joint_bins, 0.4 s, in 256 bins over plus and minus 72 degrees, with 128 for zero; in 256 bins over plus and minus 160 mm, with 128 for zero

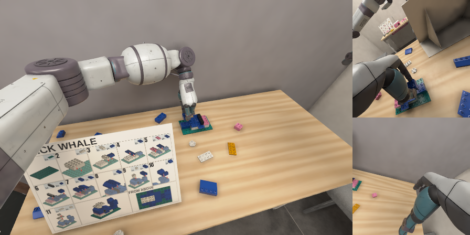R joints 90 69 -29 118 -109 95 -144, 655 -397 404, 0 0 -100, 100 0 0, 85, tips 21 -14 152, 22 129 153, 9 55 93. L joints 110 27 -90 74 118 -92 -106, 731 63 90, 1 -1 -100, 87 49 0, 12, tips 21 -36 153, 23 -82 155, 9 -55 79. Torso joints 403. Base. Head 11 46. Camera 226 15 595, 68 13 -72, 19 -98 0

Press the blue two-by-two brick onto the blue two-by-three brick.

128 128 128 128 128 128 128 182 128 128 128 128 128 128 128 128 128 125 128 127 128 125 126 122 0 128 128 128 128 128 128 128 128 128 128 128 128 128 128 128
